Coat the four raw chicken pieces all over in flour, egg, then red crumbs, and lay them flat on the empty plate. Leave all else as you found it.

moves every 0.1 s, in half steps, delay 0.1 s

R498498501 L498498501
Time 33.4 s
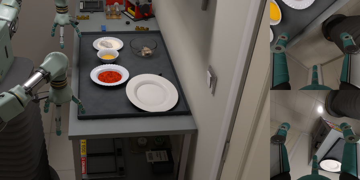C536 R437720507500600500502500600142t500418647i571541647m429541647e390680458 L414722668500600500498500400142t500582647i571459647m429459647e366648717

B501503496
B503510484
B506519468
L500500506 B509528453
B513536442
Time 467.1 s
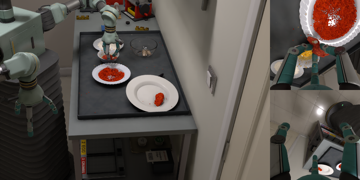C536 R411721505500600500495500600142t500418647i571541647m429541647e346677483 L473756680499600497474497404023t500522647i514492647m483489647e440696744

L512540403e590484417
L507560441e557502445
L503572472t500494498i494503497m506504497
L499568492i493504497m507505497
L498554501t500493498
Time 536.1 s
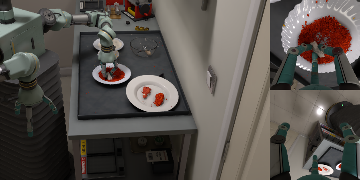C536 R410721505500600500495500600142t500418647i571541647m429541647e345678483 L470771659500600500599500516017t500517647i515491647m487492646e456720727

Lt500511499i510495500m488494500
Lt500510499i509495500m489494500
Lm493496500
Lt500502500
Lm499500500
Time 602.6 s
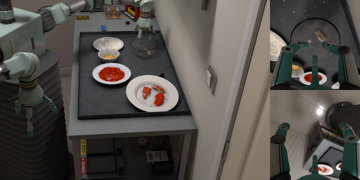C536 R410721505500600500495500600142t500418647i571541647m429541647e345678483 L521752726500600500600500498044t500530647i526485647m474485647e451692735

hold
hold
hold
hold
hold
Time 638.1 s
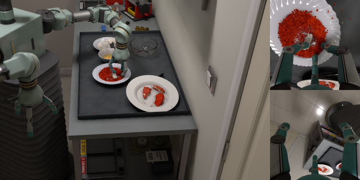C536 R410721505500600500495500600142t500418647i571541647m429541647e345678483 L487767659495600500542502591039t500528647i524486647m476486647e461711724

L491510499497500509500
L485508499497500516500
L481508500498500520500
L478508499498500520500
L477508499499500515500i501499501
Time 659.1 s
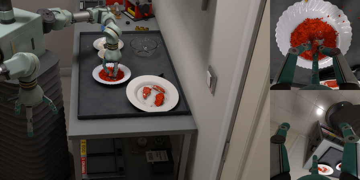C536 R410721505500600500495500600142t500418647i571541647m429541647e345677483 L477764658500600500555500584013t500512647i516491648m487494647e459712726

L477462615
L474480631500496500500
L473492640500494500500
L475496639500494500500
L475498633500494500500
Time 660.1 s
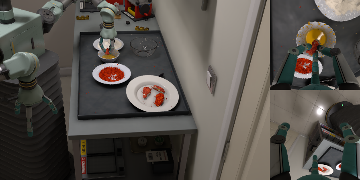C536 R410721505500600500495500600142t500418647i571541647m429541647e345677483 L470758702500600500550500587013t500512647i516491648m487494647e422688753

L497556505
L496548501
L497536499
L497528499
L497520499
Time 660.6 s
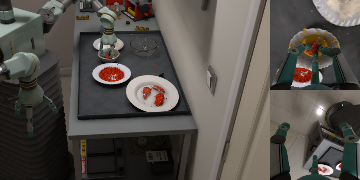C536 R411721505500600500495500600142t500418647i571541647m429541647e346677483 L470768703500600500550500587013t500512647i516491648m487494647e423689752

L498512501
hold
hold
hold
hold
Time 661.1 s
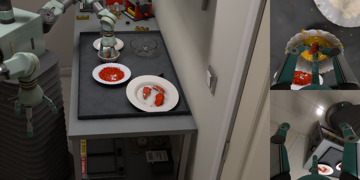C536 R410721505500600500495500600142t500418647i571541647m429541647e345677483 L470771703500600500550500587013t500512647i516491648m488495647e424689752

hold
L498496501
L498488501
L498470501e496502501
L497450499e491498503
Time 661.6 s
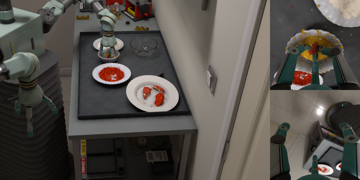C536 R410721505500600500495500600142t500418647i571541647m429541647e346677483 L470771703500600500550500587013t500512647i516491648m488495647e424689752

L496428493e491498503
L496418480
L495430449500498500500
L495454415500496500500
L495478384500496500500
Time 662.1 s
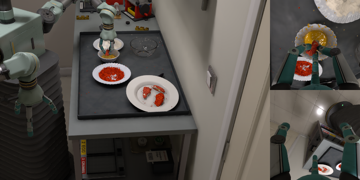C536 R410720505500600500495500600142t500418647i571541647m429541647e346677483 L470759701500600500549500587013t500512647i516491648m488495647e423689753

L495490365500496500500
L493496355500494500500
L493498353500494500500
L493506359500494500500
L493518374
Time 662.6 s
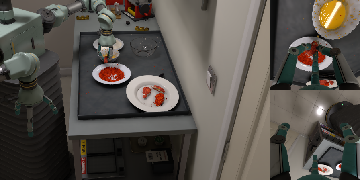C536 R411721505500600500495500600142t500418647i571541647m429541647e346677483 L469756675500600500546500589013t500512647i516491648m488495647e445702741

L493540405500496500500
L495560441
L497568472
L497566491
L493544498
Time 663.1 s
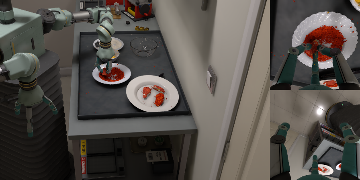C536 R410721505500600500495500600142t500418647i571541647m429541647e345677483 L468765656500600501544500590013t500512647i516491648m488495647e459714725

L492520501
L489500499
L487492500
L497494503
L508500506
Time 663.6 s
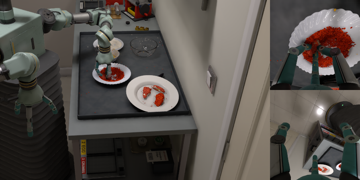C536 R410721505500600500495500600142t500418647i571541647m429541647e345677483 L467770656500600500544500590013t500512647i516491648m488495647e458717725

L520508508
L525510511
L519508513
L511504515
L502500525
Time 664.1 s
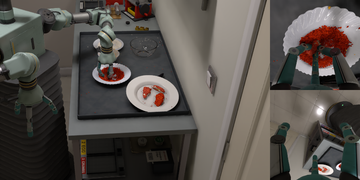C536 R410721505500600500495500600142t500418647i571541647m429541647e345677483 L470771657500600500544500590013t500512647i516491648m488495647e457716726

L498500532
L497500535
L497500528
L498498518
L497498509
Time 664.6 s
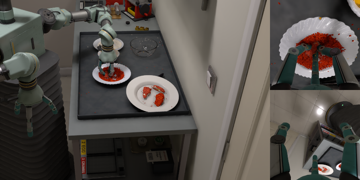C536 R410721505500600500495500600142t500418647i571541647m429541647e345677483 L471772663500600500544500590013t500512647i515490648m488495647e454714731

hold
hold
hold
hold
hold
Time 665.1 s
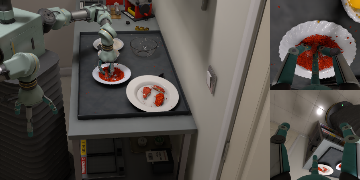C536 R410721505500600500495500600142t500418647i571541647m429541647e345677483 L470771664500600500544500590013t500512647i515490648m488495647e453713732

hold
hold
hold
hold
hold
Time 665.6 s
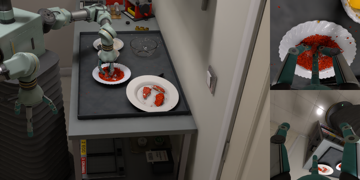C536 R410721505500600500495500600142t500418647i571541647m429541647e345677483 L470771664500600500544500590013t500512647i515490648m488495647e453713732

hold
hold
L498482501
L498462501
L500430500
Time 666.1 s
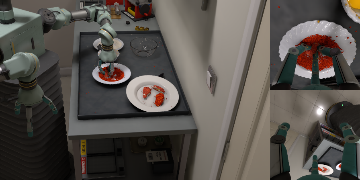C536 R410721505500600500495500600142t500418647i571541647m429541647e345677483 L470771664500600500544500590013t500512647i515490648m488495647e453713732

L503408495499506498500
L517410475499524498500e533472472
L536432450500548500500e554482442
L557460420501576502500e573492414
L575480397501596502500
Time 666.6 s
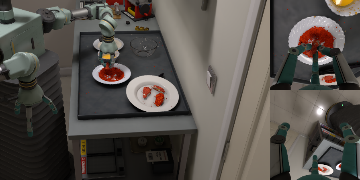C536 R410721505500600500495500600142t500418647i571541647m429541647e345677483 L473757661501600500553500585013t500512647i516491648m488495647e457709728

L584492385500608500500
L588496380499614498500
L588496380499616498500
L588496380499616498500
L586496380499616498500
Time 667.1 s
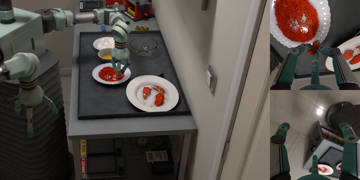C536 R411721505500600500495500600142t500418647i571541647m429541647e345677483 L489755638499600500596501529013t500512647i516491648m488495647e472707706

L588496380499616498500
L588496380499618498500
L588498380499616498500
L585508383497614499500
L579522391497606499500
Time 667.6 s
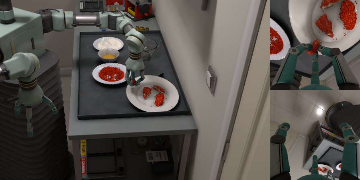C536 R410721505500600500495500600142t500418647i571541647m429541647e345677483 L507755614499600501587501451013t500512647i516491648m488495647e480700678

L561546418497582499500
L541562446499556498500
L519564475499530498500
L508552491t500496498
L500526500t500501499i496503497m503500498
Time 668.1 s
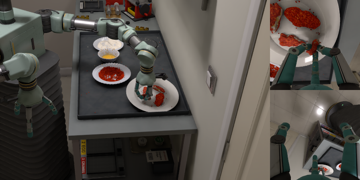C536 R410721505500600500495500600142t500418647i571541647m429541647e345677483 L519763597499600501550501413013t500512647i516491648m488495647e480701656

L499504503t500509499i502499498m495495499
Lt500513499i506496498m490492499
L499492503t500512500i506496499m490493500
Lt500507500i506496499m492494500
Li503498500m497498500
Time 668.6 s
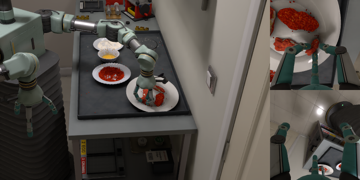C536 R410721505500600500495500600142t500418647i571541647m429541647e345677483 L520766597500600501548500412031t500524646i520488646m480488646e480703655

hold
hold
L497498503
hold
L497496505t500504500i503498500m496498500
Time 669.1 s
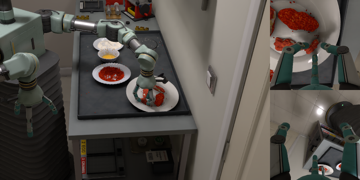C536 R410721505500600500495500600142t500418647i571541647m429541647e345677483 L520766597500600501548500412038t500527646i523486646m477486646e480703655

L501484510
L507468521
L519456551
L534450583
L547456615
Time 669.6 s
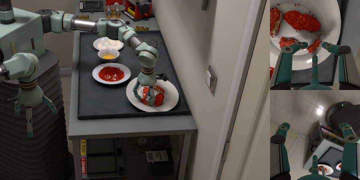C536 R410721505500600500495500600142t500418647i571541647m429541647e345677483 L521763599500600501548501412045t500531646i526485646m473484647e480700658

L554464630
L548476617
L537484591
L520488554
hold
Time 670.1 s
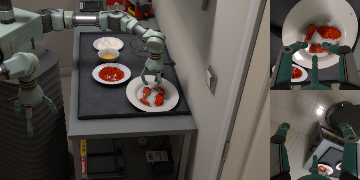C536 R410721505500600500495500600142t500418647i571541647m429541647e345677483 L531756621500600500548500412046t500531646i526484646m473484647e481696672

hold
hold
hold
hold
hold
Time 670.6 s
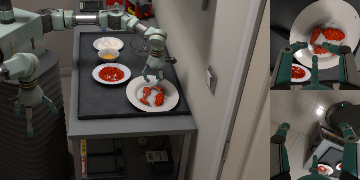C536 R410721505500600500495500600142t500418647i571541647m429541647e345677483 L532756624500600500548500412046t500531646i526484646m473484647e481695673

hold
hold
hold
hold
hold
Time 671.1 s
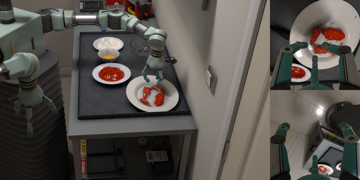C536 R410721505500600500495500600142t500418647i571541647m429541647e345677483 L532756624500600500548500412046t500531646i526484646m473484647e481695673

hold
hold
hold
hold
hold
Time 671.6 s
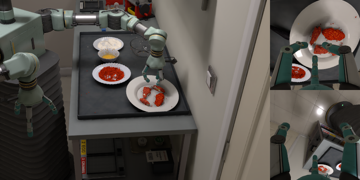C536 R410721505500600500495500600142t500418647i571541647m429541647e345677483 L532756624500600500548500412046t500531646i526484646m473484647e481695673

hold
hold
hold
hold
hold
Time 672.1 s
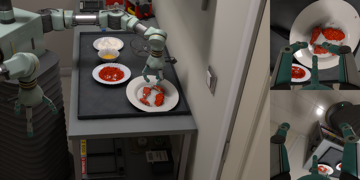C536 R410721505500600500495500600142t500418647i571541647m429541647e345677483 L532756624500600500548500412046t500531646i526484646m473484647e481695673

hold
hold
hold
hold
hold
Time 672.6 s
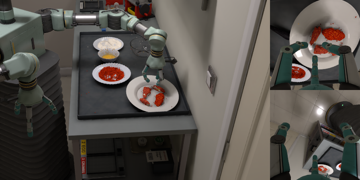C536 R410721505500600500495500600142t500418647i571541647m429541647e345677483 L532756624500600500548500412046t500531646i526484646m473484647e481695673

hold
hold
hold
hold
hold
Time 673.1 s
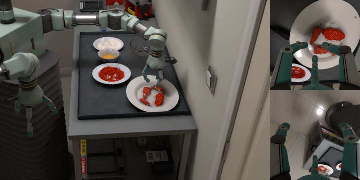C536 R410721505500600500495500600142t500418647i571541647m429541647e345677483 L532756624500600500548500412046t500531646i526484646m473484647e481695673

hold
hold
hold
hold
hold
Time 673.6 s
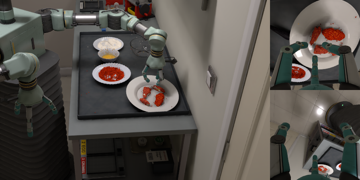C536 R410721505500600500495500600142t500418647i571541647m429541647e345677483 L532756624500600500548500412046t500531646i526484646m473484647e481695673

hold
hold
hold
hold
hold
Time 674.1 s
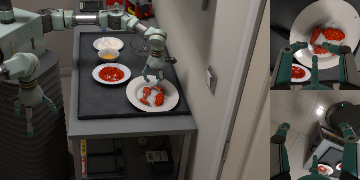C536 R410721505500600500495500600142t500418647i571541647m429541647e345677483 L532756624500600500548500412046t500531646i526484646m473484647e481695673

hold
hold
hold
hold
hold
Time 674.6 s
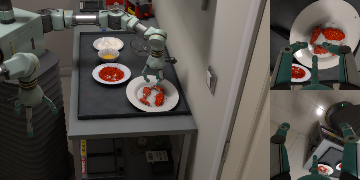C536 R410721505500600500495500600142t500418647i571541647m429541647e345677483 L532756624500600500548500412046t500531646i526484646m473484647e481695673

hold
hold
hold
hold
hold
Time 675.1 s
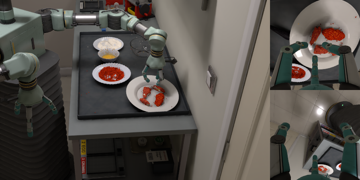C536 R410721505500600500495500600142t500418647i571541647m429541647e345677483 L532756624500600500548500412046t500531646i526484646m473484647e481695673

hold
hold
hold
hold
hold
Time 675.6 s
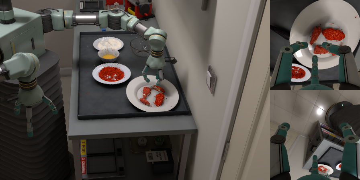C536 R410721505500600500495500600142t500418647i571541647m429541647e345677483 L532756624500600500548500412046t500531646i526484646m473484647e481695673

hold
hold
L498498501500502500500t500501500i501500500
L501500502500512500500
L503502503503528501500
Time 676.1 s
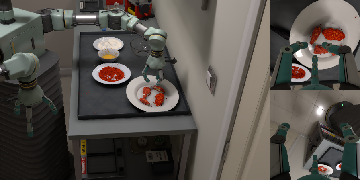C536 R410721505500600500495500600142t500418647i571541647m429541647e345677483 L532756624500600500548500412046t500531646i527484646m473484647e481695673

L509506503505556503500
L514510504508580506500
L520512504511598507500
L520514504513604506500
L520514504510602505500
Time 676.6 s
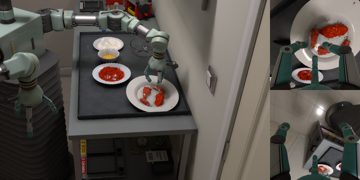C536 R410721505500600500495500600142t500418647i571541647m429541647e345677483 L534758625498600505512505401047t500532646i527484646m473484647e481695667

L516516503510592505500
L510524505508568504500
L506534504505542503500
L501534504503520501500
L497530503t500496500i497502500m503502500
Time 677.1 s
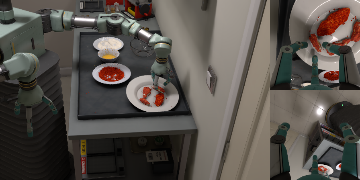C536 R410721505500600500495500600142t500418647i571541647m429541647e345677483 L538762625500599512456511411047t500532646i527484646m473484647e480696659

L496518501i496502500m504502500
L496510501t500496500i496502500m504502500
L496504499t500496500i496502500m504502500
L494502500t500496500i496502500m504502500
L494502500t500496500i496502500m504503500
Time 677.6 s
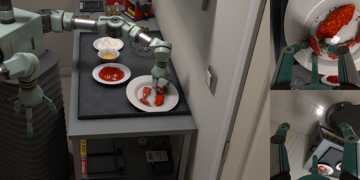C536 R410721505500600500495500600142t500418647i571541647m429541647e345677483 L538767625500599513453511412037t500527646i523487646m477486647e480699658

L494502500t500496500i496502500m504503500
Lt500496500i496502500m504503500
Lt500496500i496503500m504502500
Lt500496500i496503500m505502500
Lt500495500i495503500m505503500
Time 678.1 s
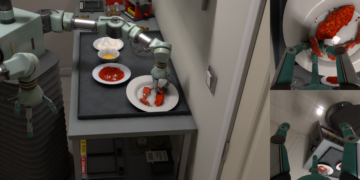C536 R410721505500600500495500600142t500418647i571541647m429541647e345677483 L538767625500599512453511412026t500521647i519489647m482490647e480699658

Lt500495500i494504500m505503500
Lt500494500i494504499m506504499
Lt500493500i493505499m507504499
Lt500499499i497503498m507505499
Lt500494498i493505497m506504497
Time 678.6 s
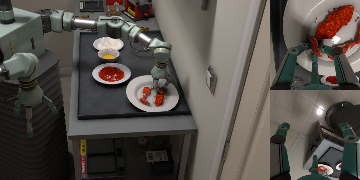C536 R410721505500600500495500600142t500418647i571541647m429541647e345677483 L538767625500599512453511412020t500518648i516490649m485491648e480699658

Lt500492497i490506496m508506496
hold
Lm507505496
hold
L495498504
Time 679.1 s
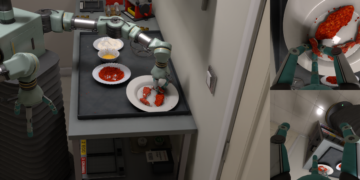C536 R410721505500600500495500600142t500418647i571541647m429541647e345677483 L538767625500599512453511412016t500516648i514491648m487492648e480699658

L495492504
L497482503
L497472503
L497466503
L497468503i493505496
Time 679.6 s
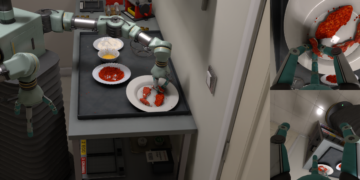C536 R410721505500600500495500600142t500418647i571541647m429541647e345677483 L538765625500599513453511412015t500516648i513491648m488492648e480698658

L495478504
hold
hold
L497496503
hold
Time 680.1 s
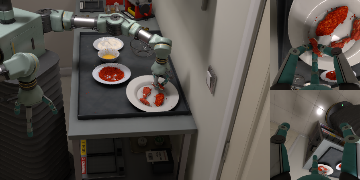C536 R410721505500600500495500600142t500418647i571541647m429541647e345677483 L538762625500599513453511412015t500516648i513491648m488492648e480695658

hold
hold
hold
L495496504
hold
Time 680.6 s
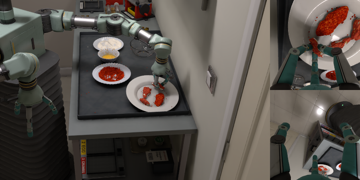C536 R410721505500600500495500600142t500418647i571541647m429541647e345677483 L538761625500599513453511412014t500516648i513491648m488492648e480695658

L495496504
hold
hold
hold
L487482513e499498517
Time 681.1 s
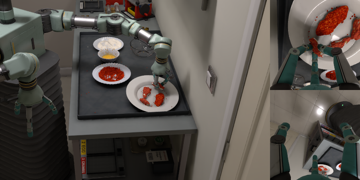C536 R410721505500600500495500600142t500418647i571541647m429541647e345677483 L538761625500599513453511412014t500516648i513491648m488492648e480695659

L477466525499496498500e503486546
L456460551499488498500e501480592
L434464575499480498500
L415474598499476498500
L404486610501474497500
